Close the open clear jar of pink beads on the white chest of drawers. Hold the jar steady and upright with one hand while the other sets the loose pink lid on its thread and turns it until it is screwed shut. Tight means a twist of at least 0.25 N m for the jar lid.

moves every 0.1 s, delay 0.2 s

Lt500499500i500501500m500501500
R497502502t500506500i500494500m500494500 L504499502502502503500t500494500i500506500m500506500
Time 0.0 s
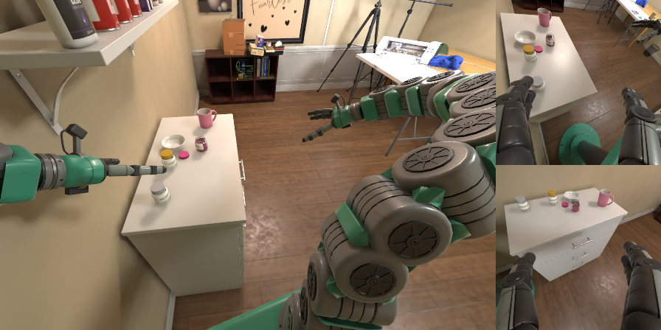C543 R559605415424555533534491594126t500425646i512574647m488574647e606543333 L435583335539561569592477469126t500575645i512426647m488426647e424513233

R491505504499501500500t500512500i500489500m500489500 L510499506505504507500t500488500i500512500m500512500
R484508507498501500500t500511500i500489500m500489500 L518498511509507512500t500488500i500512500m500512500
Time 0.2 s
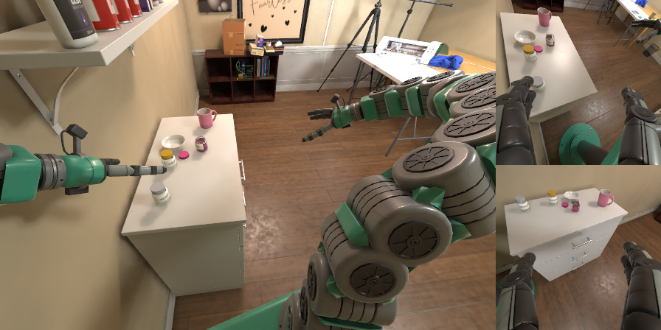C543 R559605415424555533534491594126t500426646i512572647m488572647e606543333 L436583336538561569592479467126t500573646i512428647m488428647e424513232

R478510509498501500500t500509499i500490499m500490499 L525499514512511516500t500490500i500511500m500511500
R473513511498501500500t500507500i500491500m500491500 L529501518515513521500t500493500i500511500m500511500
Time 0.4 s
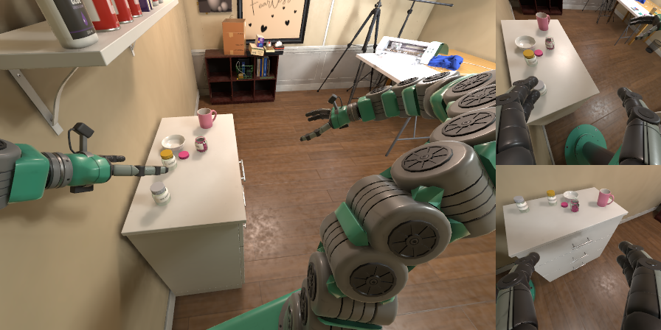C543 R556607416424556533535492593111t500435646i512563647m488563647e604543335 L439583338537560571592488462110t500564646i512437647m488437647e423513232

R471515513498501500500t500506500i500496500m500496500 L531503521516514523500t500495500i500511500m500511500
R470515514498501500500t500503500 L531504524515513525500t500495500i500511500m500511500
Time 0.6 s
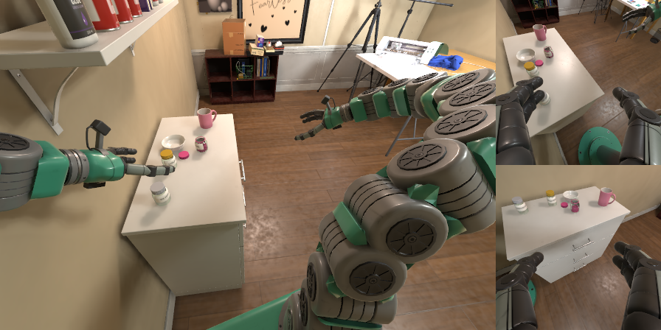C543 R550609419424556533535493593101t500440646i512558647m488558647e602544338 L445582342535558573588506453099t500559646i512443647m488443647e422515234

R470514514t500505502i500492501m500492501 L529506526515513526500t500494500i500504500m500504500
R470514514499500499500t500497500i500498500m500498500 L527509527515513527500t500492500i500504500m500504500
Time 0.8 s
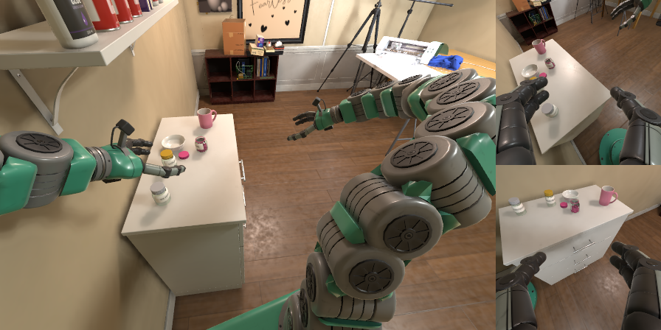C543 R544613422424557532535495593096t500443646i512557647m488557647e598545343 L451583347533556576580526446090t500557646i512450647m488450647e421516238

R470513513t500501500i500501500m500501500 L525511529514512528500t500492500i500503500m500503500
R469514513499499500500t500514499i500491500m500491500 L522513531513512529500t500499500i500504500m500504500
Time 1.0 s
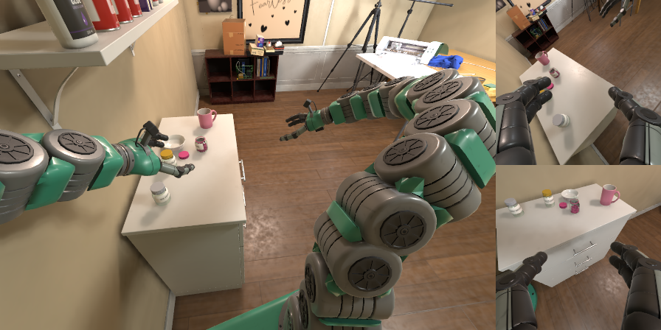C543 R537616425424557531535496593091t500444647i512553647m488553647e594547347 L457585353530554578568546442083t500552646i512452647m488452647e422517244

R470515514t500502499i500500499m500500499 L520516532512512529500t500487499i500514499m500514499
R470515515500499500500t500507500i500494500m500494500 L517519533511511529500t500499500i500501500m500501500
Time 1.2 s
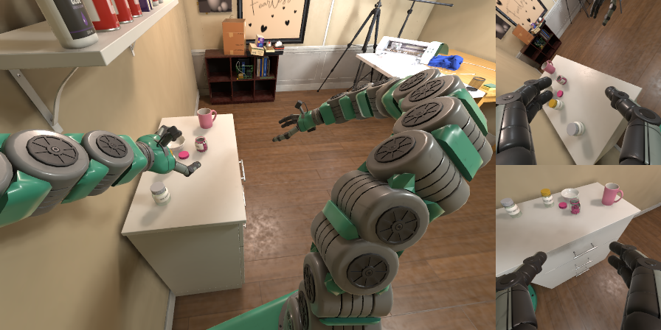C543 R531619427424558530534497594090t500446646i512553647m488553647e590548351 L462587359526553581551564442078t500549646i512454647m488454647e427517252

R470515514500498500500t500494499i500505499m500505499 L515520535511511529500t500495500i500503500m500503500
R470515513500497501500 L512524536509511529500t500503500i500494500m500494500
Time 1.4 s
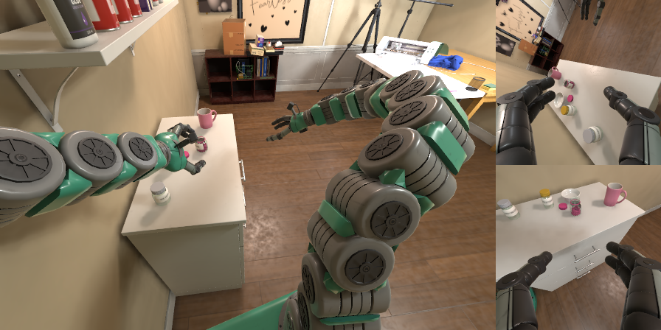C543 R524622430424558529534497594084t500449646i512550647m488550647e586550356 L465591366522552583531576444065t500543646i512461646m488461646e433517261

R469515513500497501500 L509526537508510529500
R469515513500496501500t500498500i500502500m500502500 L506528539507510529500
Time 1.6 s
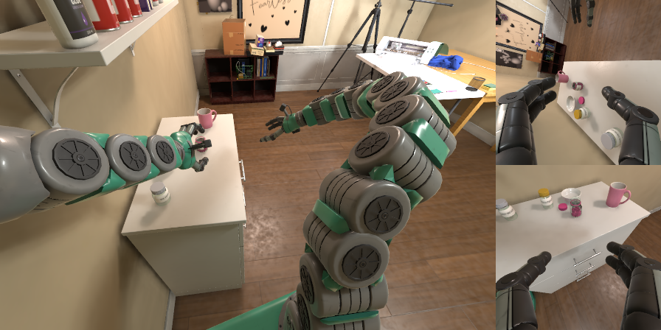C543 R518625433423557527531497595088t500447646i512552647m488552647e581553361 L468596374519551584510584447069t500544646i512458647m488458647e440519270

R469515514501496501500 L503529539505510529500
R471515515501496502500 L499532540503510529500
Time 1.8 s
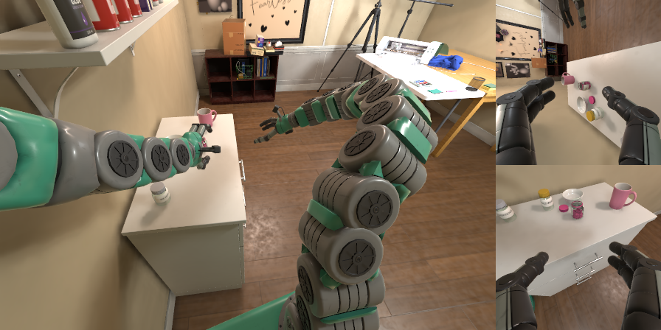C543 R511628436421557524528498596091t500445645i512554646m488554646e576556365 L469601382514550586489587452073t500546646i512456647m488456647e448522279

R470515514501496502500 L496532541503510529500
R470517513500495502500 L492534542502510528500
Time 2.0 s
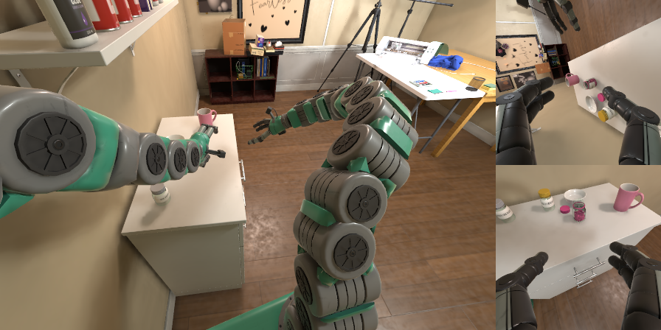C543 R505631439420556522525498597092t500445646i512554646m488554646e571560370 L469607390510551585467583455074t500546646i512455646m488455646e456526288

R470515514500495503500 L488536541500509526500
R470514514501495503500 L484535542498509525500
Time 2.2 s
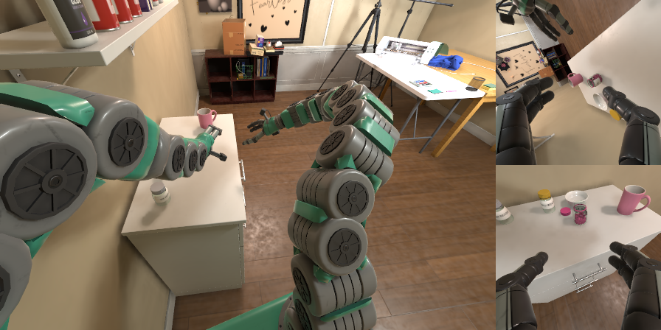C543 R499635442418555519521498598092t500445646i512554646m488554646e566564375 L468614399506552585448575459074t500546646i512455646m488455646e463531297

R469516514501494503500 L480535542496510524500
R469515514501493504500 L475534541494510523500
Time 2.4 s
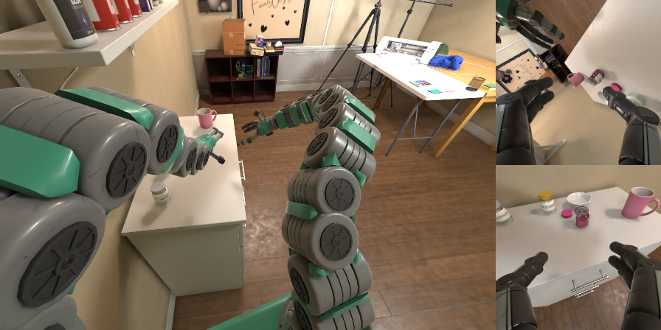C543 R492638445417553516517499598092t500445646i512554646m488554646e560569380 L465621408503554584433563462074t500546646i512455646m488455646e467537307

R470516514500494505500 L471533540492510521500
R471515514500494505500 L467531539490511519500
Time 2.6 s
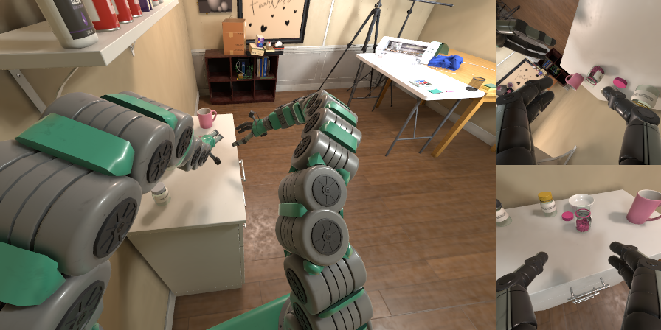C543 R486641448415551511512498599092t500445646i512554647m488554646e553575385 L460628417499558582421549465074t500546646i512455646m488455646e466543316

R471516515500493505500 L462527537487511517500
R472514513500494505500e476534522 L460520531486509514500
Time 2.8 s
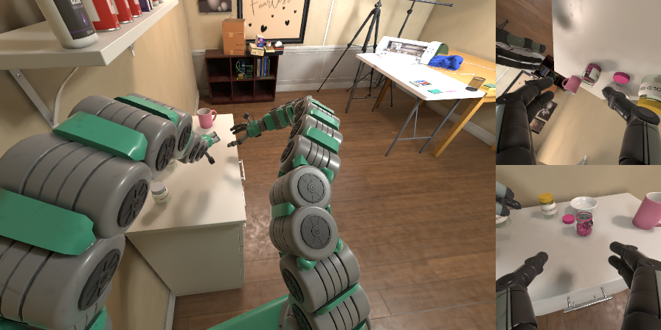C543 R480644451412548507507499600092t500445646i512554647m488554647e547582390 L454635425498563577412535468074t500546646i512455646m488455646e460547326

R477511510500495505500e485527519 L461512523487507510500e452509530
R482509510500496505500e491523518 L464508517487506507500e462510523
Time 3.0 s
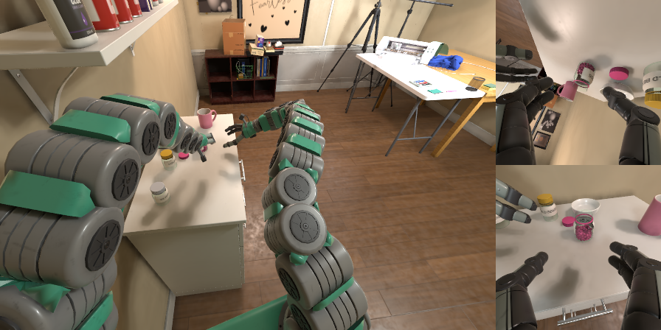C543 R474647453411545502502500600092t500445646i512554647m488554647e541589395 L446639432496571571407523472074t500546646i512455646m488455646e448549334

R483509509500495505500e493524517 L465506514486505506500e471511521
R482511509499495505500e493529517 L463503512484505504500e478511522
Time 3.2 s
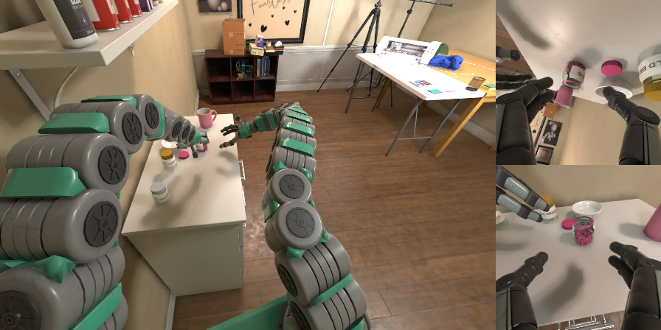C543 R470648455409542499499499600092t500445646i512554647m488554647e539594398 L438641436496577564405516475074t500546646i512455646m488455646e440551339

R481510509500495505500 L464496509484504503500e483510523
R484509508500497504500 L471502505482505501500e482516524
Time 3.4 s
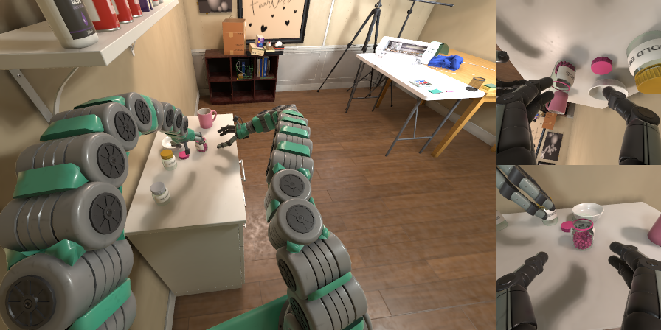C543 R465650457408539495494500600092t500445646i512554647m488554647e537600402 L431640438494581558404511475074t500546646i512455646m488455646e436552343

R488506505500498504500 L482511500480508499500e480522525
R494504503 L494509499e484517518
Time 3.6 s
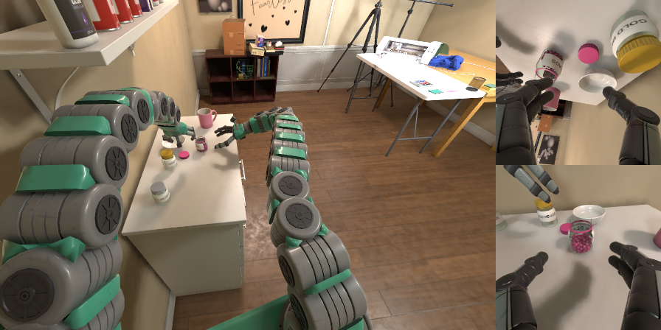C543 R462652459407536492491500600092t500445646i512554647m488554647e535607405 L423637440491585552404506473074t500546646i512455646m488455646e435552346

R497501501500499501500 L496502499495503498500e494508507
L497499499499500499500e500502500
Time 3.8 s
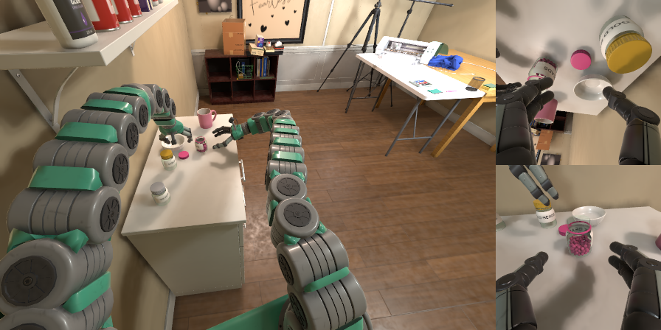C543 R461653459407535491490500600092t500445646i512554647m488554647e535611406 L422640439495591542402505479074t500546646i512455646m488455646e431556350

R500500500
hold
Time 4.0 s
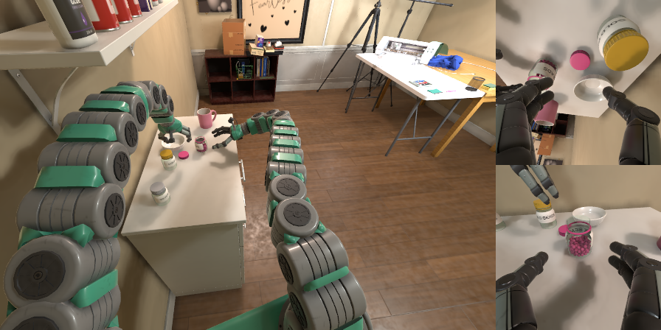C543 R460653459407535490490500599092t500445646i512554647m488554647e534611406 L422637440496591542402506480074t500546646i512455646m488455646e430555351

hold
R500500500 L500500500
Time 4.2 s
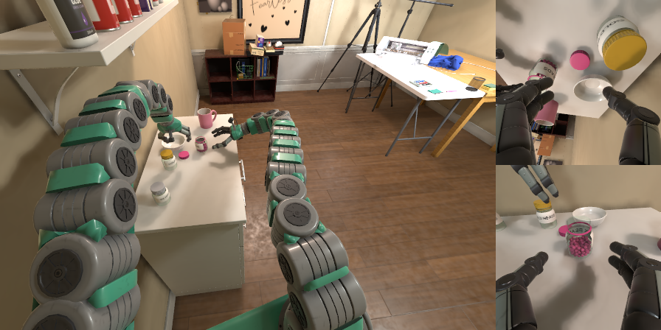C543 R460653459407535490490500599092t500445646i512554647m488554647e534611406 L421639439497591541402506479074t500546646i512455646m488455646e430557351

hold
hold
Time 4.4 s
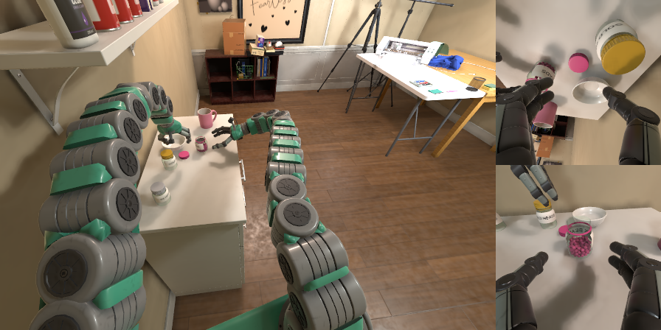C543 R460653459407535491490500599092t500445646i512554647m488554647e535611406 L421639439497591541402506479074t500546646i512455646m488455646e431557351

R500500500
hold
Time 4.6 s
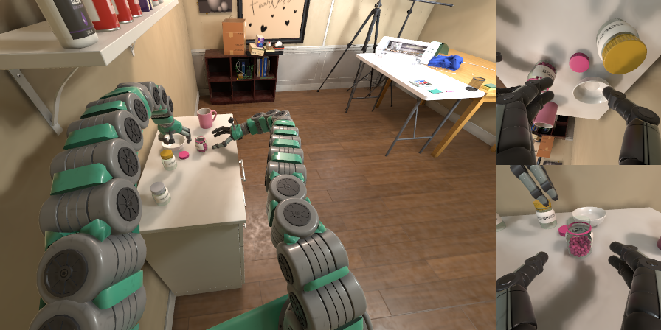C543 R460653459407535491490500599092t500445646i512554647m488554647e535611406 L421639439496591541402505479074t500546646i512455646m488455646e431557351

L500500500
R500501500500500501500t500504500i500497500m500497500 Lt500498500i500503500m500503500
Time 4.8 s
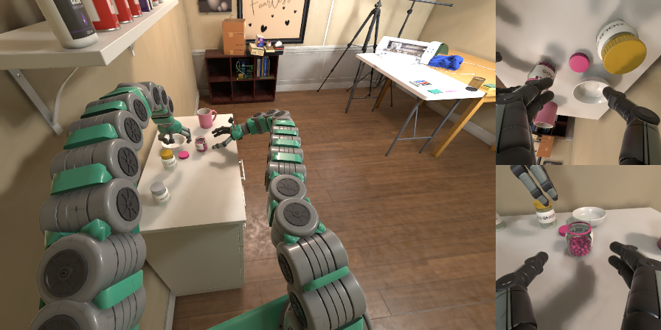C543 R460653459407535491490500599092t500445646i512554647m488554647e534611406 L421639439496591541402505479074t500546646i512455646m488455646e430557350

R497503500499500502500t500506500i500495500m500495500 L500505503498500501500t500495500i500505500m500505500
R494506500499500504500i500495500m500495500 L499511507495499501500t500500499i500501500m500501500
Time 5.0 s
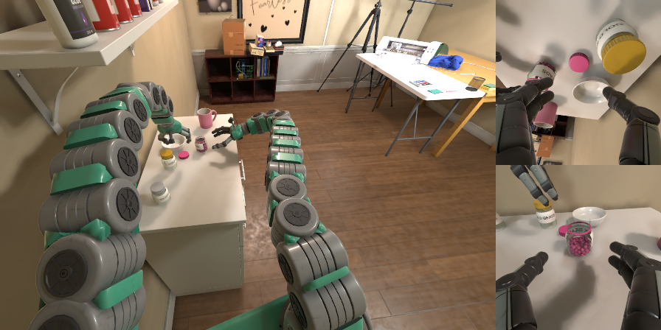C543 R460653459406534491490500599091t500446646i512554647m488554647e535612406 L421639439496591541402505479073t500546646i512455646m488455646e431557350

R489509499499500507500 L499519511493499501500t500491499i500507500m500507500
R485511499499500509500t500514499i500489500m500489500 L499527513492499501500t500498500i500502500m500502500
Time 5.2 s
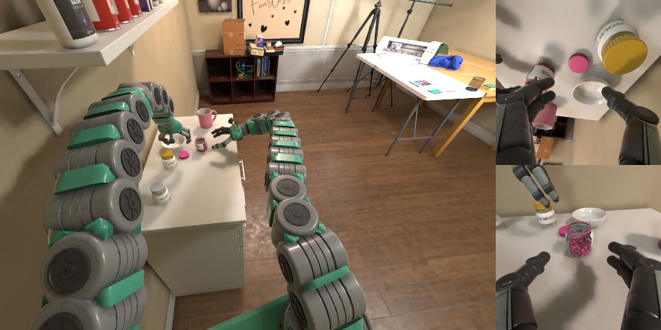C543 R459654459406532490490500599083t500450646i512550646m488550646e534614406 L421641441495592538402504479068t500543646i512458646m488458646e432560353

R481511498499500508500t500501500i500498500m500498500 L499530512492499501500t500491500i500507500m500507500
R480509498500500507500t500507500i500492500m500492500 L499532510493499501500t500502500i500499500m500499500
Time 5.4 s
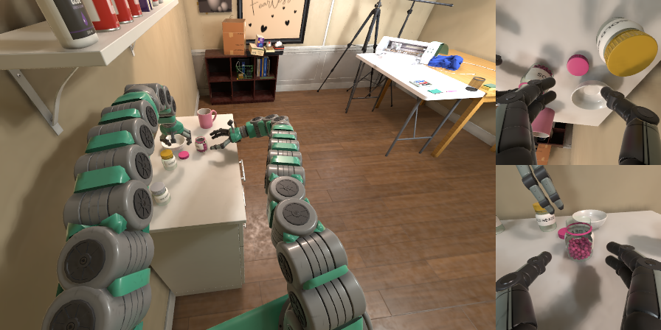C543 R456657459404526490490501599077t500453646i512547647m488547647e533619407 L421646443495594532402502478062t500539645i512461647m488461647e433568359

R480507498500500505500t500494500i500504500m500504500 L499528507
R483507498500500504500t500495500 L499524504499500500500t500504500
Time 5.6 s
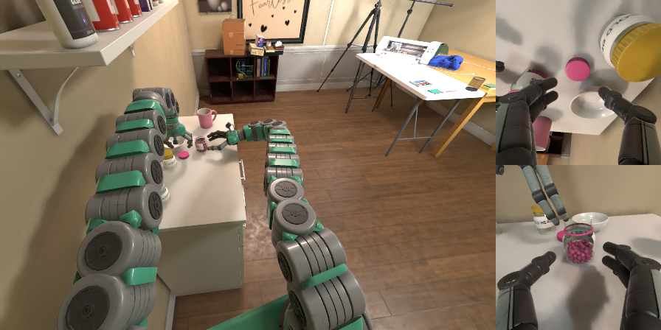C543 R451658458403521490490500599071t500456646i512544647m488544647e531624407 L421653445494596527403500477058t500537645i512462647m488462647e434577364

R486505498 L499521501499500500500
R489503499t500504500i500496500m500496500 L499517500t500497500i500503500m500503500
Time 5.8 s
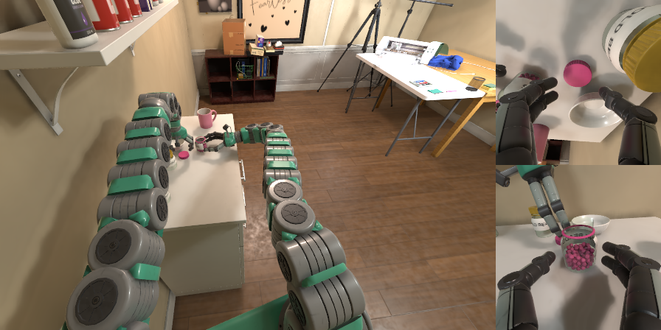C543 R448660458402518490490500599075t500453646i512546647m488546647e529627407 L421658446494596526403500477063t500541645i512460647m488460647e434582366

R492501499i500495500m500495500 L500511500t500491500i500509500m500509500
R494501500i500495500m500495500 L500507500t500497500i500502500m500502500
